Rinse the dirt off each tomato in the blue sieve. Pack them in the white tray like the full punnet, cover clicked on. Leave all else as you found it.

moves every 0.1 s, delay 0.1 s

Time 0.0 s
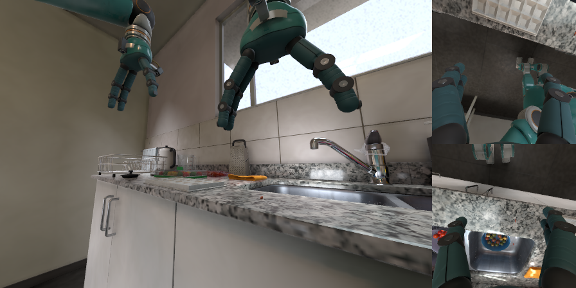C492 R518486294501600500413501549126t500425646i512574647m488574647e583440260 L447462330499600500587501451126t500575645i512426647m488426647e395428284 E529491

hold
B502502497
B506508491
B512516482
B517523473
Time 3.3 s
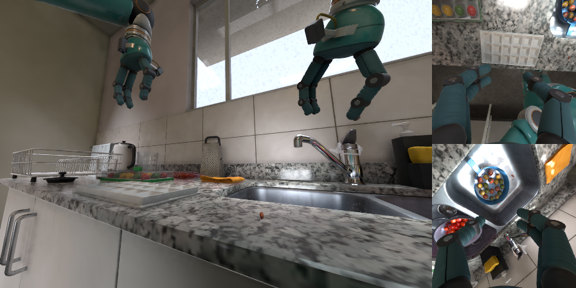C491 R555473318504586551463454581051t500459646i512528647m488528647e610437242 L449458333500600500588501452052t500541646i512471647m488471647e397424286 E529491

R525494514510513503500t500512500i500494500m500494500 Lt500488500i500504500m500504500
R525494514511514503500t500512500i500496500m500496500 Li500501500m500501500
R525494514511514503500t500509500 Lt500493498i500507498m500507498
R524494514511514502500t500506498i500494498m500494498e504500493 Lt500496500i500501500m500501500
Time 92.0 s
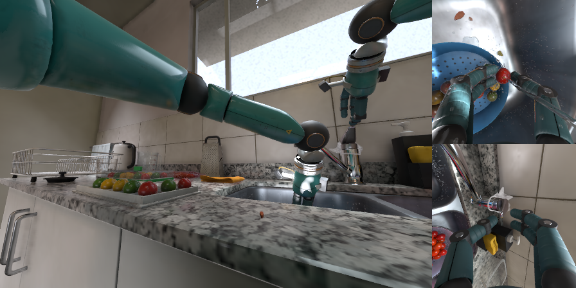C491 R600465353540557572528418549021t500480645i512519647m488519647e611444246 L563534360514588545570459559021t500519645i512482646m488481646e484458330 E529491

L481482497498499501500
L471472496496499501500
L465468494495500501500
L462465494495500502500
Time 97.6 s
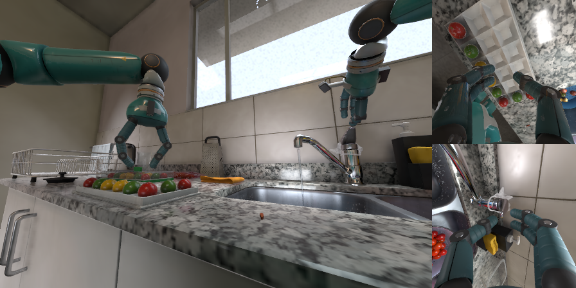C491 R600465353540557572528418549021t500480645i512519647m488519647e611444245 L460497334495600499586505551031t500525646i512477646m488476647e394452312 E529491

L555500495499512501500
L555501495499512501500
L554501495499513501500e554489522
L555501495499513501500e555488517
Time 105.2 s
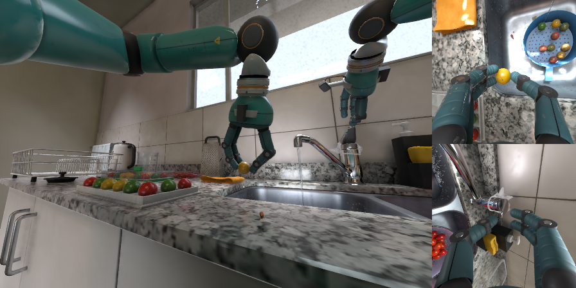C491 R600465353540557572528418549021t500480645i512519647m488519647e612444246 L512497332499590543577528442020t500519645i512483646m488481647e439435328 E529491

L459495493488513503500e447508492
L457498494487513503500e448511489
L457499495487513503500e450514486
L457500495487513503500
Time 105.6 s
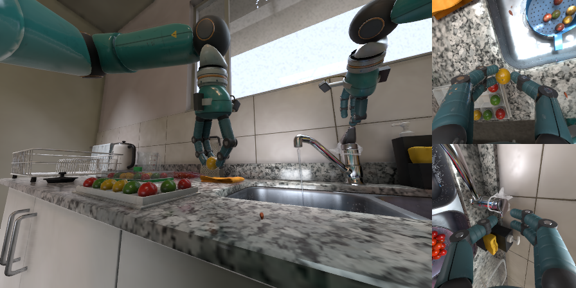C491 R600465353540557572528418549021t500480645i512519647m488519647e611444245 L496496329502596528565520427020t500519645i512483646m488481647e422438325 E529491

L458501496488514503500
L460504496488513503500
L463507496489512503500
L470509497491510503500t500495499
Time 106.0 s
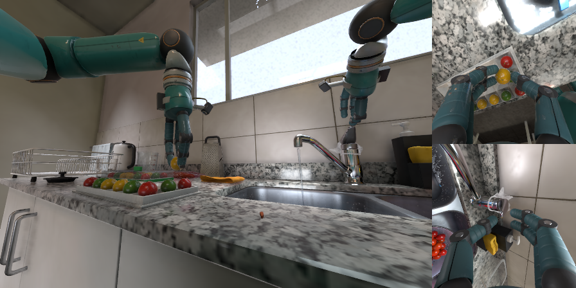C491 R600465353540557572528418549021t500480645i512519647m488519647e612444245 L478496326502599510548508413020t500519645i512483646m488481647e403446318 E529491

L480508498494507502500t500496499i500501500m500505499
L490505499497503501500
L497502500499501501500
L500500500
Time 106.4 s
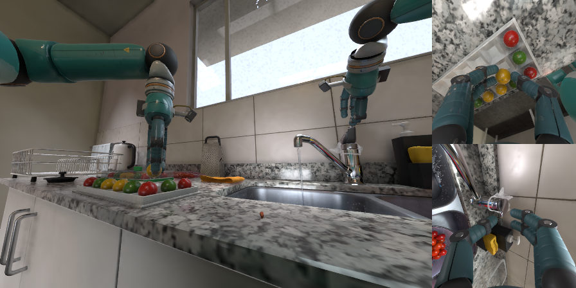C491 R600465353540557572528418549021t500480645i512519647m488519647e612444245 L469499325501600500538500408021t500519645i512483646m488481647e396450313 E529491

hold
hold
L501506500
L502511500
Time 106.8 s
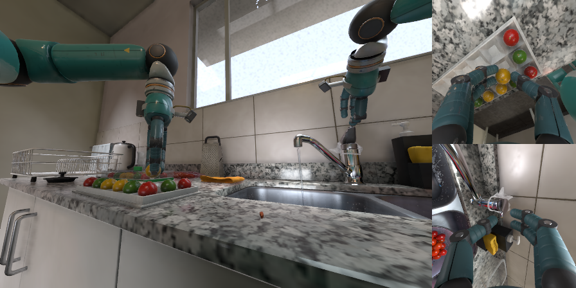C491 R600465353540557572528418549021t500480645i512519647m488519647e611444246 L469500325500600500538500408021t500519645i512483646m488481647e396450314 E529491

L502513500
L502512500t500497499m500504499
L501509500t500499500i500501500m500501500
L500505500t500501500i500499500m500499500
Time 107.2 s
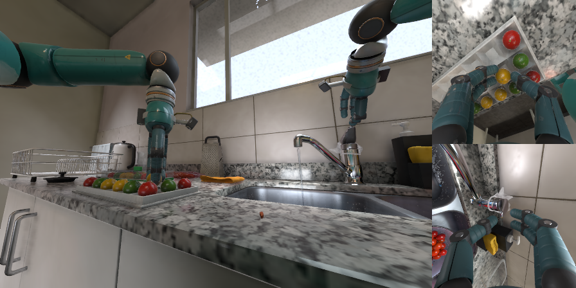C491 R600465353540557572528418549021t500480645i512519647m488519647e611444246 L470505325500600500538500408021t500519645i512483646m488481647e396451314 E529491

Lt500502500i500498500m500498500
Lt500503500i500496500m500497500
Lt500504500i500496500m500496500
Lt500503500i500496500
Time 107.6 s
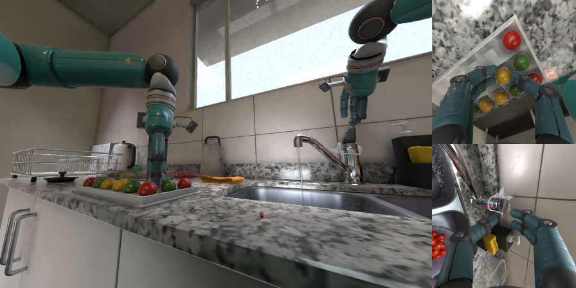C491 R600465353540557572528418549021t500480645i512519647m488519647e611444246 L470506325500600500538500408026t500522646i512480646m488478647e396451314 E529491

Lm500499499
hold
L500499500
L500490500
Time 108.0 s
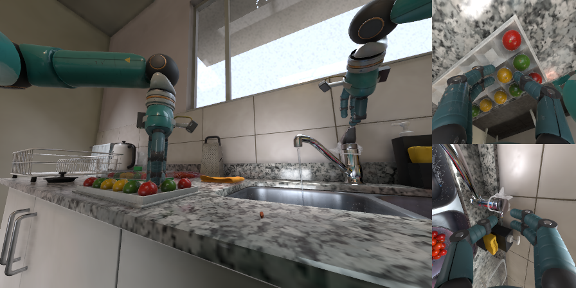C491 R600465353540557572528418549021t500480645i512519647m488519647e611444246 L470506325500600500538500408030t500524646i512477646m488477647e396451314 E529491

L502479500
L514478504501495499500
L528483508502490498500e523484513
L539490512502486497500e532484518
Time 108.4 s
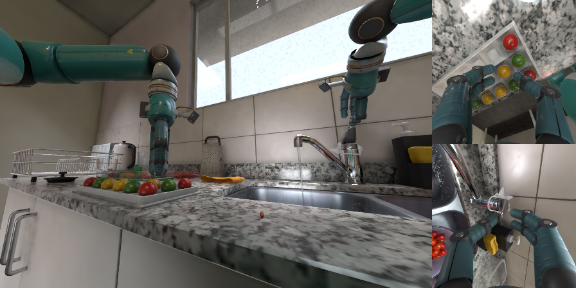C491 R600465353540557572528418549021t500480645i512519647m488519647e612444246 L472499326501600501541501409030t500524646i512477646m488477646e399449315 E529491

L545496514503484497500e537486520
L547501514503483497500e541487519
L548501513504484496500
L547502513504484496500
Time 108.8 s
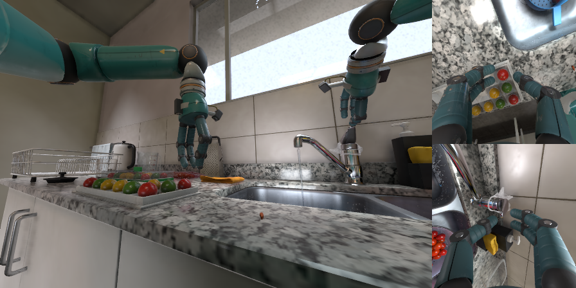C491 R600465353540557572528418549021t500480645i512519647m488519647e611444246 L490497331504600505560502420030t500524646i512477646m488477646e414443323 E529491

L546505513504483496500
L545509513504483496500
L543514513504483497500
L542519512504483497500e541500507
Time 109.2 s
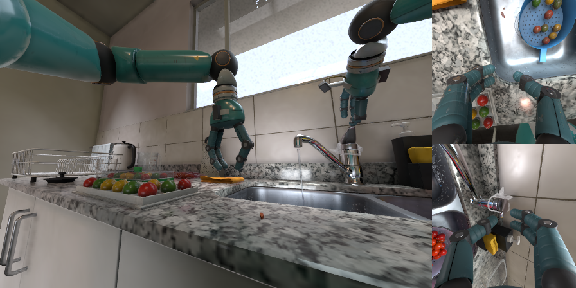C491 R600465353540557572528418549021t500480645i512519647m488519647e611444246 L510499337507599512578502438030t500524646i512477646m488477646e432440329 E529491

L541523511504484496500e540501505
L539526511504484496500
L538529511504483496500
L538530511503483496500
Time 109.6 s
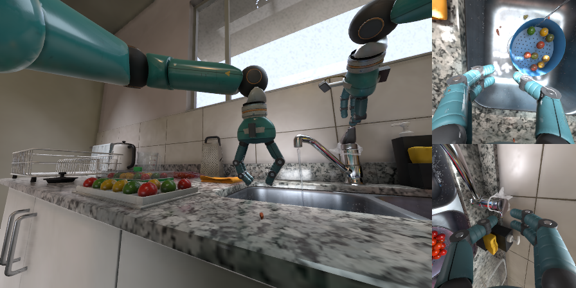C491 R600465353540557572528418549021t500480645i512519647m488519647e611444245 L530510343507598519593501462030t500524646i512477646m488477646e455442332 E529491

L538530511503484496500
L538530510504484496500
L538530510504483496500
L537528510504484497500
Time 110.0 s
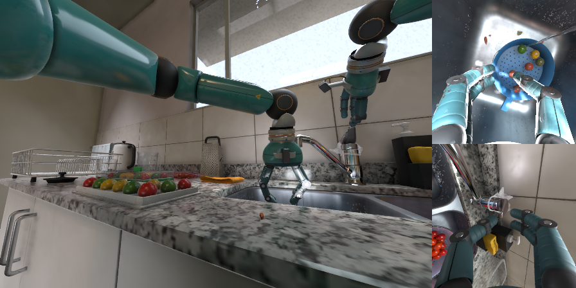C491 R600465353540557572528418549021t500480645i512519647m488519647e611444245 L547523348507596526599497486030t500524646i512477646m488477646e473450332 E529491

L536527510504485497500
L529522508503488497500
L520516506502491497500
L510507504
